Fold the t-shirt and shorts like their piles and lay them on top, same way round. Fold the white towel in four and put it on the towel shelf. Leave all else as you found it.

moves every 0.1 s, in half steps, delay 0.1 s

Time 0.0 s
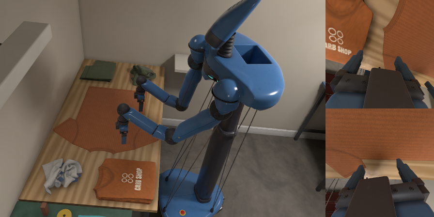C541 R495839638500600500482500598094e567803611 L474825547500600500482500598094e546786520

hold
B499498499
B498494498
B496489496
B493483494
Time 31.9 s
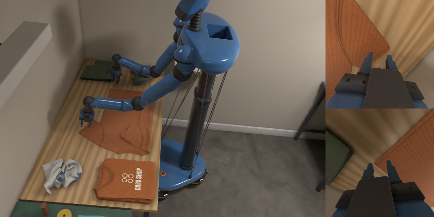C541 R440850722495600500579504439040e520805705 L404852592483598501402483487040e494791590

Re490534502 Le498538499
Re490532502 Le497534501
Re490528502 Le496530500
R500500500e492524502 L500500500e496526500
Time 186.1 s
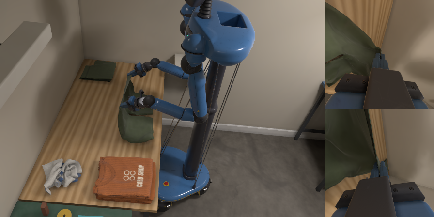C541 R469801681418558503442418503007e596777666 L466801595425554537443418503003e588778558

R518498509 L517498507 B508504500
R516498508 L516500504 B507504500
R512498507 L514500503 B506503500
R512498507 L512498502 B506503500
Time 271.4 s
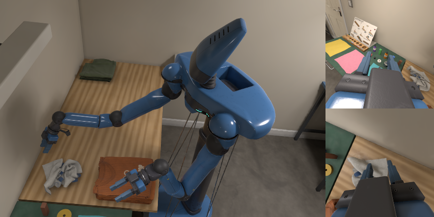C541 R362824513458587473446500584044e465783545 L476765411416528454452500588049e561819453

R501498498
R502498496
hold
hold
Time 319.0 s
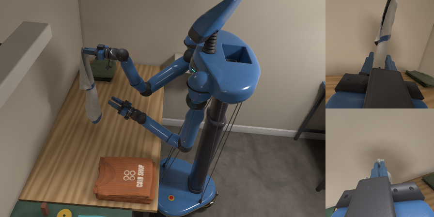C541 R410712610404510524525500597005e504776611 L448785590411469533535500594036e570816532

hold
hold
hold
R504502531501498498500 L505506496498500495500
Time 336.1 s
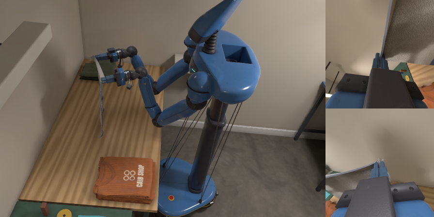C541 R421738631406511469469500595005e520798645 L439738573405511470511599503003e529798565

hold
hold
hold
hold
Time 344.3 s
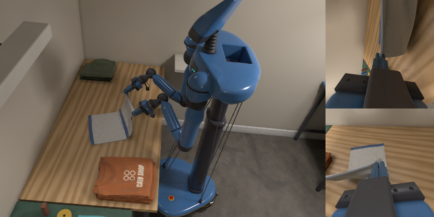C541 R466813646424561475469500595005e576816638 L484813588421561494560580504003e570816533

R450496487502502496500 L452496484499494493500
R450498487502502496500 L452498484499494493500
R451496485502500496500 L452498484502494492500
R451498485503500495500 L452500484501494489500
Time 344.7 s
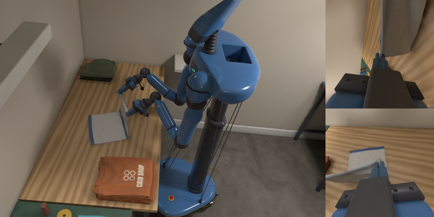C541 R455812643426563476469500595005e566816641 L474812585425565491565576507003e564816539

R449504484503500495500 L449504484502492488500
R445512484503500495500 L446512483502492488500
R445518484504500493500 L444518482502494488500
R448520483504500493500 L446522483503494486500
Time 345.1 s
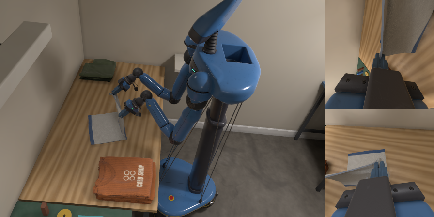C541 R444814639429567477469500595005e555814642 L463814581431571489570570512003e555814544

R449522484503500495500 L449524482503494486500
R451524485501500494500 L450524483502494488500
R455526487502500492500 L452526484502494488500
R455530487504500493500 L454530485503496486500
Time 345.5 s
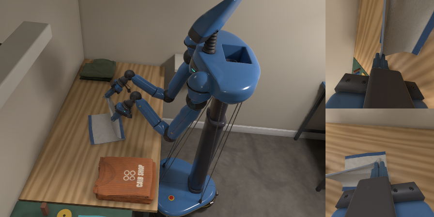C541 R433819636433571478469500595005e545811642 L451819578439578487576562516003e546811547

R456534488504500493500 L456534485503496486500
R461536488504500493500 L459536487503494486500
R465534488503502495500 L462536487503494486500
R468536492503502495500 L466538487505496487500
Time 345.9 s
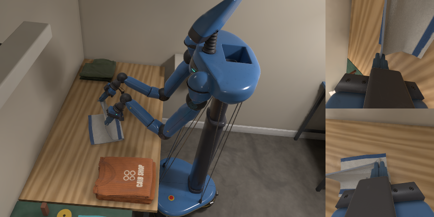C541 R424827633438575480469500595005e536808641 L441827575448584487582554520003e537808549

R471540491504500493500 L470540489504496488500
R472540492504500493500 L470540489504494488500
R474542493503500495500 L472542489505494487500
R478542495501500494500 L475542491503496486500
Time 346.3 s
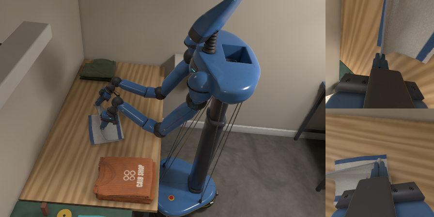C541 R417836631442579482469500595005e530804640 L434836573457589488586545525003e530805549

R480540494502500492500 L479540493505496487500
R484538496504500493500 L481538492504496488500
R488536498503500495500 L485536494503498490500
R490534497503500495500 L488536493503500490500
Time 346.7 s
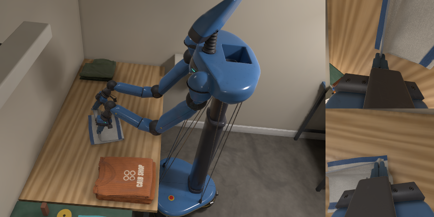C541 R412845630446582483469500595005e524801639 L429845571466593489589535528003e523801549

R490534497503500495500 L489534494503500490500
R490532497503500495500 L491532495502500492500
R494530499503500495500 L493532496502500492500
R497520501 L495522497504500493500
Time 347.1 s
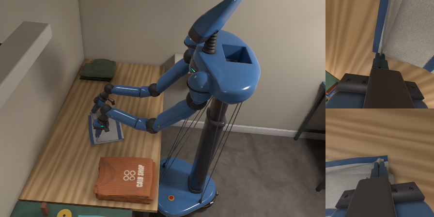C541 R410853629450585484469500595005e519797639 L427853570473596491591529529003e519797550

R500508500
hold
hold
hold
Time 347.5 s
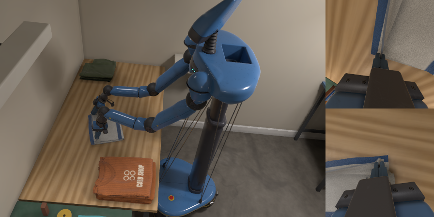C541 R409856629451586484469500595005e518796639 L426856570475597492592526529003e517796550

R499502502 L499502497
R494508499501500498500 L497510496500500496500
R490514497 L495518497503500490500
R488516496501500498500 L495520497504500488500
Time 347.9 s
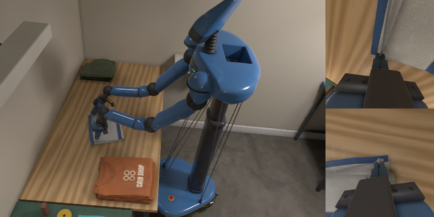C541 R409857628451586484469500595005e517796639 L426857570477597493592525529003e516795550

R492518498 L495518497504500488500
R492514498501500498500 L496516498503498490500
R494514499 L498514499503498490500
R496510500501500498500 L498510499503500490500
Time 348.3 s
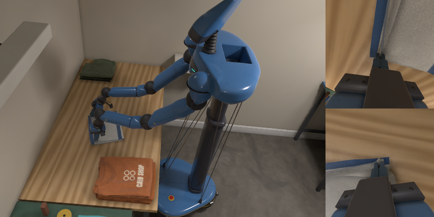C541 R406861628453587484469500595005e512791638 L425862570485599495594515530003e508788550

R497508501502500496510 L499508497502500492512
R498504499 L499504497501500494500
R498502499502500501521 L499500497501500498521
R501502503 L496498498
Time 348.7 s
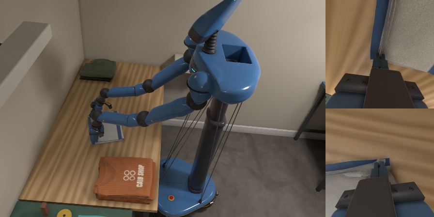C541 R406863627454588485469500595005e510789638 L424863569490599497595510531004e504784550

R501500503500500500531 L496498498500500500522
R501498503 L492494498
R498498504 L490494497
R499500502 L494496499
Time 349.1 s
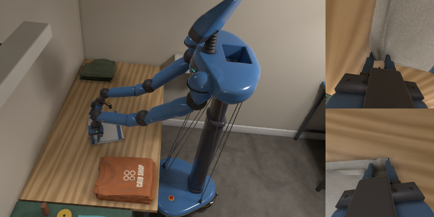C541 R406863628454588485469500595036e509789638 L423863569490599497595511531032e502782550

hold
hold
hold
hold
R499494502 L494494499499500502500
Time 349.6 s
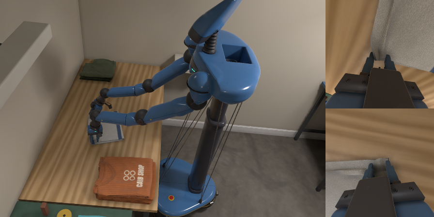C541 R405863628454588485469500595036e509789638 L422863569490599497595510531032e502782550

R498486504500500500503 L488488496498500504503
R500478504 L487480495497500505500
R501470503500500500504 L487476495499500506500
R501466503 L488472496499500506500
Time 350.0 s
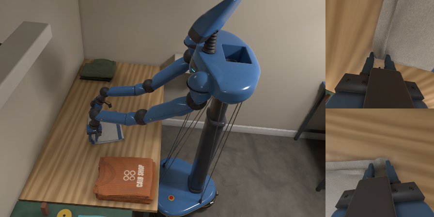C541 R405860629454588485469500595036e510790638 L420860568488599496594513531032e502782550

R500464504 L493472496497500505500
R503462506 L500470500496500507500
R510462507 L507464504497500510503
R517460511 L515460506496500512500
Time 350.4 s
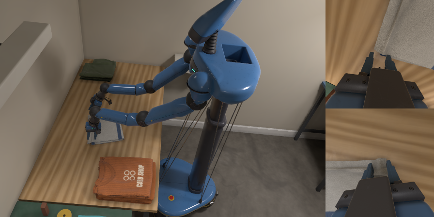C541 R405852630454587485469500595040e512792639 L418854567483598494594518530035e505785550

R523454512 L521456507496500512500
R528452515 L528452508496500512500
R528454515 L530452507496500512500
R518470509 L521470507
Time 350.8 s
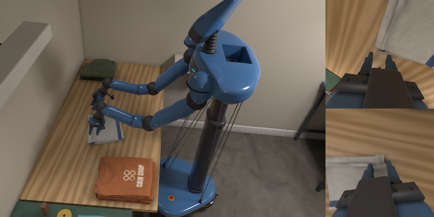C541 R410842633454587485469500595040e517796640 L423844569474596492591528530038e514794549

hold
hold
hold
R500500500
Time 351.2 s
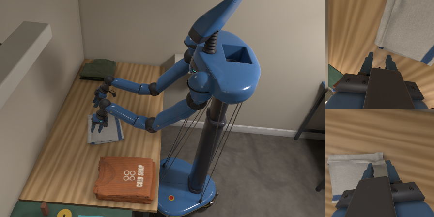C541 R413839634454587485469500595040e519797641 L425840570471595491591530529038e517796550

hold
hold
R503498499
hold
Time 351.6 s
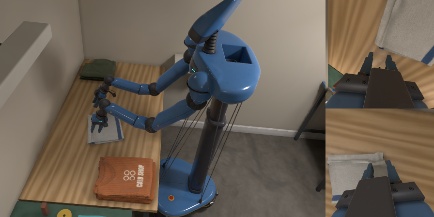C541 R413839634454587485469500595040e519798641 L425840570471595491591530529038e517796550

hold
hold
R500498500 B502501495
B507503481
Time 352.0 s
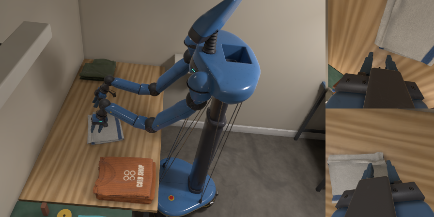C541 R413839634454588485469500595040e519798641 L425840570471595491591530529038e517796550

B514506464
B520509451
B523510444
B522509446
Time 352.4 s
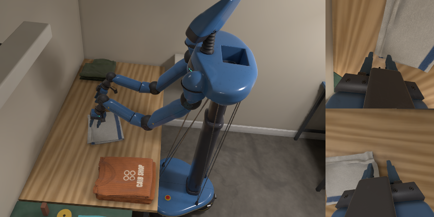C541 R413838649452587490479500598040e520798645 L420840584470595494593531520038e508796555

B517507456
B511505471
hold
hold
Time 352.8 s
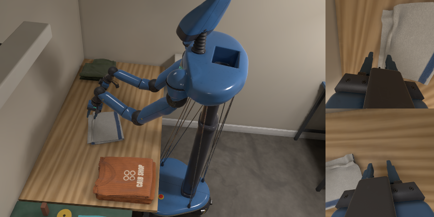C541 R414839670452588496492500600040e520798652 L412841605470595498595530507038e497796564

hold
hold
hold
hold
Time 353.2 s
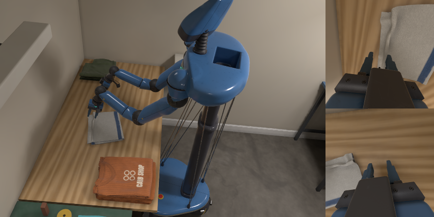C541 R416838670452587497492500600040e521798652 L413840605470595498595530507038e497796564

hold
hold
R528498485500498496504 L502498496496514498504
R553500472503496490507 L499500493496528495507
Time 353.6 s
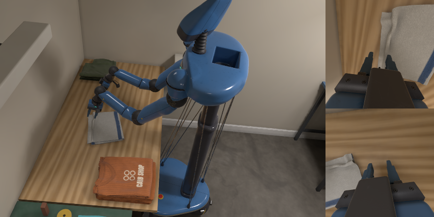C541 R416839670452588496492500600040e522799651 L413840605470595498595530506038e497796564

R561504467503496490500 L498500490494532494500
R558504463501496489510 L500500491494532494510
R555506461502496488500 L499502493494530494500
R552506462502496488504 L498502495493530496500
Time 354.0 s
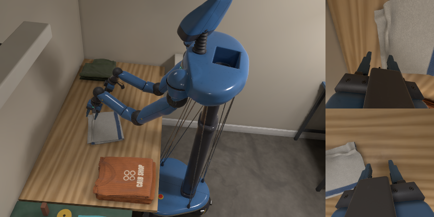C541 R429839662459591497489499599050e530804647 L412841603474597500595526481048e496796563

R550506461502494488500 L498504495493532496500
R547506459501494489503 L499504493494532494505
R543506457499496488500 L499504493496530495500
R540506455502496488503 L500506496496530495503
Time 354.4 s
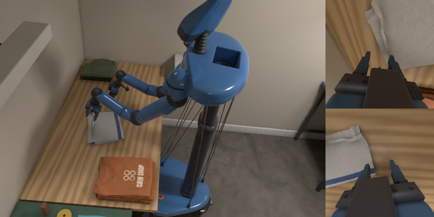C541 R439840655466594497485498599057e534807644 L412841602477597501589521460053e494795562

R535508455502496488500 L500508496494532494500
R532508453501496489500 L500506496494532494503
R529508450501496489500 L500508496494530494500
R528508443500494491504 L500508496493530496500
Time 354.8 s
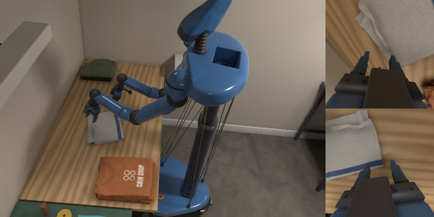C541 R447842643476597497482498598060e538809639 L412843601482598502576515436059e492793562

R526508434500494491500 L500508496493532496500
R526510430502496492500 L500510496494532494505
R525512427502496492500 L499510497494530494500
R522512428500496491504 L501510498494530494503
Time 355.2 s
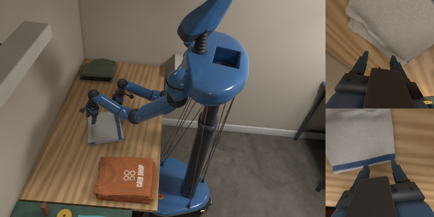C541 R453845628482598498478498598064e540810635 L412846600486599501558509419064e490792562

R517514434500496491500 L501510498494532494500
R514516444500496491500 L501512498494532494500
R510516460499496493500 L500514500495532497500
R507518474499496493500 L500514500495528497500
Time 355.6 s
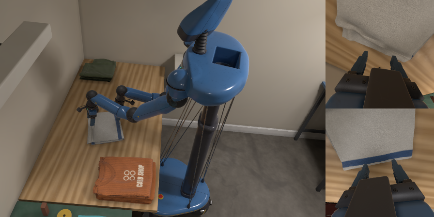C541 R457848616488599498475499597068e540809631 L412848600490600499540503408067e489790563

R505524487 L500520500496516498500
R502530496501498498503 L500528500498506499503
R500536500 L502536501
R500536500 L500538500
